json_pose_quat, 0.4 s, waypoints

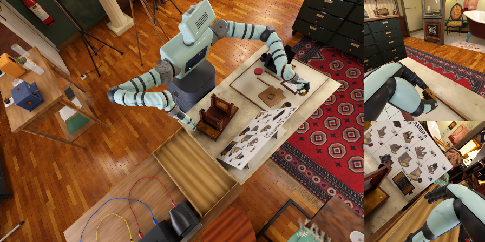R 458 -341 254, 0 0 -100, 99 17 0, 81, tips 13 -10 103, 18 89 104, 3 90 105. L 742 325 65, 57 -25 -78, -40 -92 0, 11, tips 12 -24 104, 12 -56 105, 5 -38 53. Base. Camera 800 -466 1037, -43 13 -89, 64 74 -20
{"right": {"position": [0.458, -0.341, 0.254], "rotation": [0.001, 0.643, 0.766, 0.000], "gripper": 0.081, "thumb": [0.013, -0.010, 0.103], "index": [0.018, 0.089, 0.104], "middle": [0.003, 0.090, 0.105]}, "left": {"position": [0.742, 0.325, 0.065], "rotation": [0.067, 0.924, -0.192, 0.325], "gripper": 0.011, "thumb": [0.012, -0.024, 0.104], "index": [0.012, -0.056, 0.105], "middle": [0.005, -0.038, 0.053]}, "base": [0.000, 0.000, 0.000]}

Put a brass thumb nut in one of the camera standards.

{"left": {"position": [0.681, 0.287, 0.076], "rotation": [0.118, 0.882, -0.313, 0.332], "gripper": 0.000, "thumb": [0.014, -0.033, 0.102], "index": [0.014, -0.047, 0.103]}}
